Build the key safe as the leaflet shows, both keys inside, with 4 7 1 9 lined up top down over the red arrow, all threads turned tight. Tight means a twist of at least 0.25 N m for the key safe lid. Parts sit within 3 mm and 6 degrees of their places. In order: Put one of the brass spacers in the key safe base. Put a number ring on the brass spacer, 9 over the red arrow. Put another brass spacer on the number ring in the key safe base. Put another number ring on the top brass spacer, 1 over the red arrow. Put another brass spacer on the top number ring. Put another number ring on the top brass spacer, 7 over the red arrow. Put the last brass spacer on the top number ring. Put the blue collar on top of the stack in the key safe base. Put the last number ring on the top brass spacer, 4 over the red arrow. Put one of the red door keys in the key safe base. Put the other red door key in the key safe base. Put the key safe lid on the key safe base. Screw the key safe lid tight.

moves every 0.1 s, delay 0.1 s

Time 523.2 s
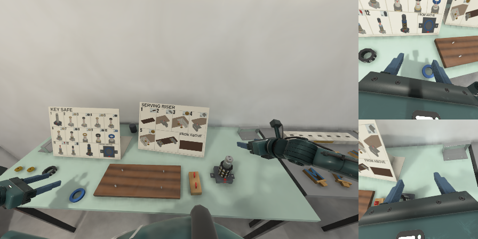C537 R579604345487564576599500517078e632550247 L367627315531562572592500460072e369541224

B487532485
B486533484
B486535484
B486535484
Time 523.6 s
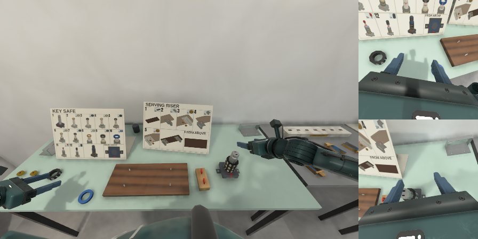C537 R579604345487564576599500517078e632550247 L366627315531562572592500460072e370541224

B486536484
B485537483
B485537483
B485538482
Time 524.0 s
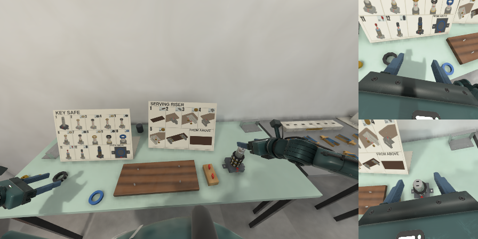C537 R579604345487564576599500517078e632550247 L367627315531562572592500460072e370541224

B485539482
B484540482
B484540482
B484540481
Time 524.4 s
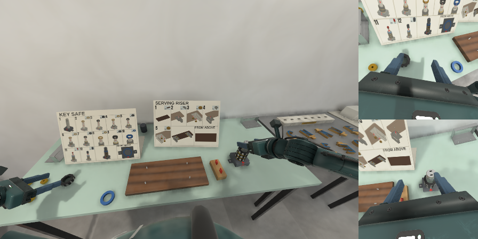C537 R579604345487564576599500517078e632550247 L367627315531562572592500460072e370541224

B484540481
B484541481
B484541481
B484541481
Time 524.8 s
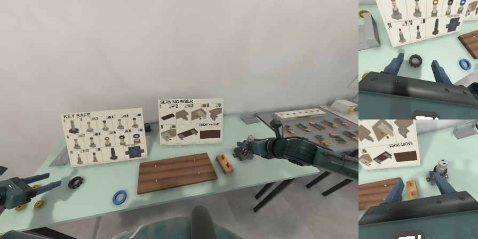C537 R579604345487564576599500517078e632550247 L367627315531562572592500460072e370541224

B484541481
B484541482
B484541481
B484540481
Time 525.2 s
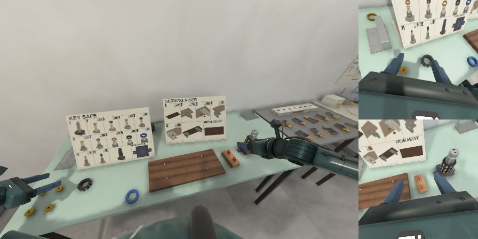C537 R579604345487564576599500517078e632550247 L367627315531562572592500460072e370541223

B484539482
B484540482
B485539482
B485539482
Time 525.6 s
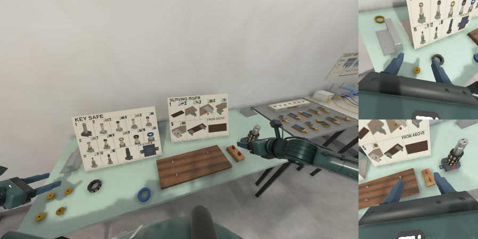C537 R579604345487564576599500517078e632550247 L367627315531562572592500460072e370541224

B485538482
B485537483
B485536483
B486536484
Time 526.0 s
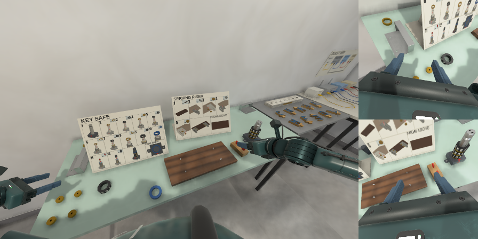C537 R579603345487564576599500517078e632550247 L367627315531562572592500460072e370541224

B486536484
B486534485
B486533484
B487532485
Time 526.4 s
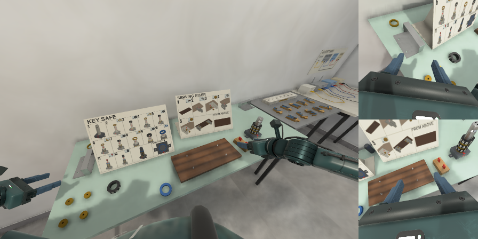C537 R579604345487564575599500517078e632550247 L367627315531562572592500460072e370541223

B488531486
B488530486
B488529486
B489527487
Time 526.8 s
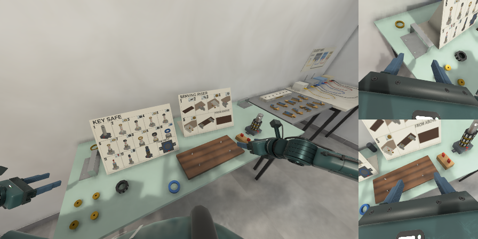C537 R579604345487564575599500517078e632550247 L367627315531562572592500460072e369541224

B490526488
B490525489
B490524489
B491522490
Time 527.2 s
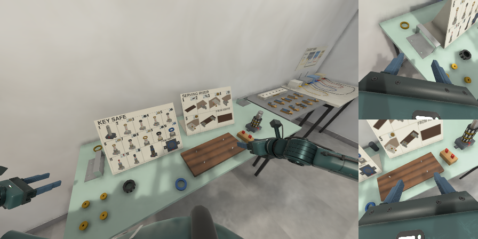C537 R579604345487564575599500517078e631550247 L367627315531562572592500460072e369541224

B492520491
B493519491
B493517492
B493516493
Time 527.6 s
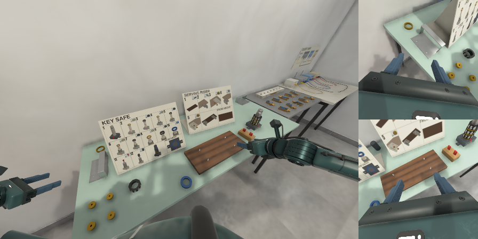C537 R579604345487564576599500517078e631550246 L367627315531562572592500460072e369541224

B494514494
B495512494
B496510495
B496509496
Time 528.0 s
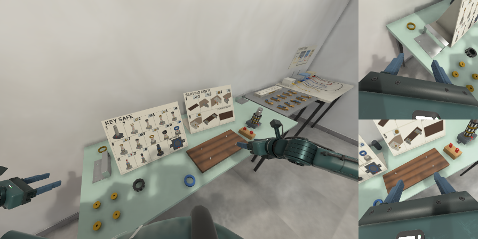C537 R579604345487564575599500517078e631550246 L367627315531562572592500460072e368541224

B497507497
B498506497
B499504498
hold
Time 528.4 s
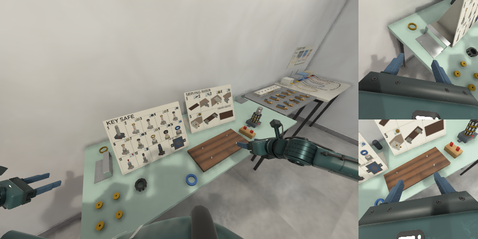C537 R579604345487564576599500517078e630550246 L367627315531562572592500460072e368541224

hold
hold
L498496506500501502500
L496492515500503504500
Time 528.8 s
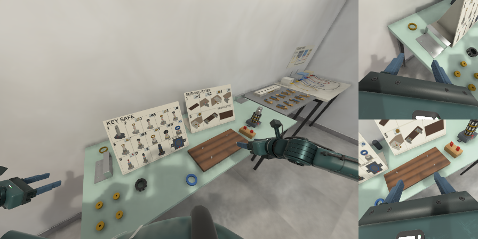C537 R579604345487564575599500517078e630550246 L366627315531562572592501460072e368541224

L494487526500506506500
L492482536501508508500
L494480543501508509500
L498480547501508509500
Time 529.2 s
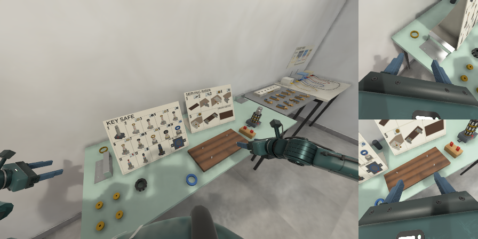C537 R579604345487564576599500517078e630550246 L364620328531564570587510451072e366539232

L504483547502508508500
L509485549502507506500
L514489548502506504500
L518492548502505503500
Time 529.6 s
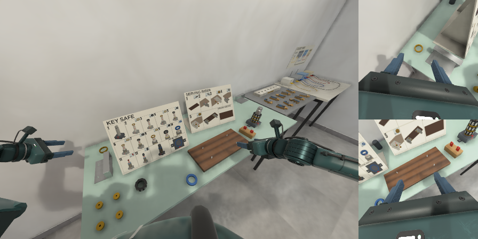C537 R579604345487564575599500517078e630550246 L366613349533566568579520442072e366539247

L521498547502503501500
L523504545502501498500
L522513541501497494500
L518523535500493492500
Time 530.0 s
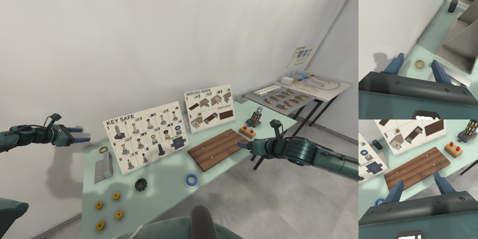C537 R579604345487564575599500517078e630550246 L376613369536564568577521440072e368545263

L508534523498489490500
L500543510497486488500
L494546501497487490500
L493545496497490493500e512524512
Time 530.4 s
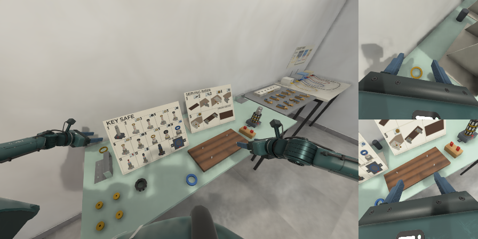C537 R579604345487564575599500517078e630550246 L379629378534561572588505453072e374554275

L495533497498494497500
L498522499
L500511499
L500503499500500500500
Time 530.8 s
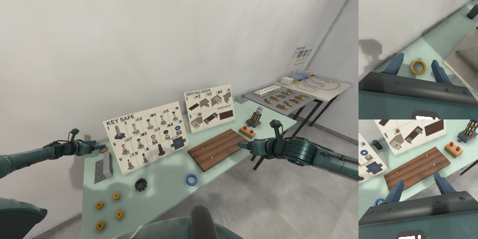C537 R579604345487564575599500517078e630550246 L378642377532561573591500460072e379563280

hold
hold
hold
L503504500
L506510501
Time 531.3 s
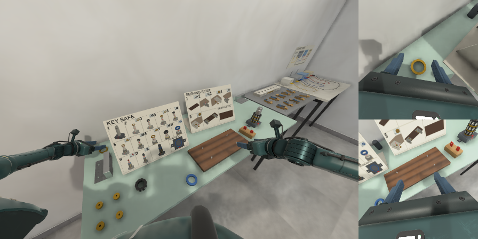C537 R579604345487564575599500517078e630550246 L378642377532561573591500460072e379564280

L507517500499500500500
L504520500
L502517500
L501513499
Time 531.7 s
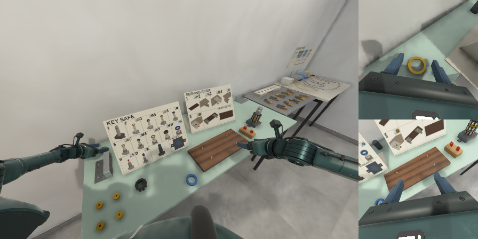C537 R579604345487564575599500517078e630550246 L380650377532562572591500459072e382569282

L500507500
hold
hold
L500500500500500500460
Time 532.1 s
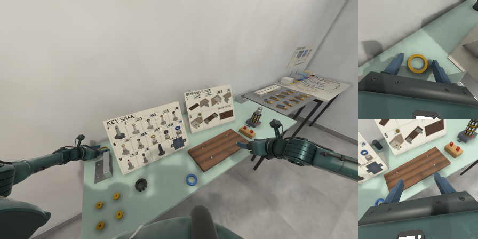C537 R579604345487564575599500517078e630550246 L380652377532561572591500459072e385572283

L500500500500500500460
L500500500500500500460
L500500500500500500460
L500500500500500500460
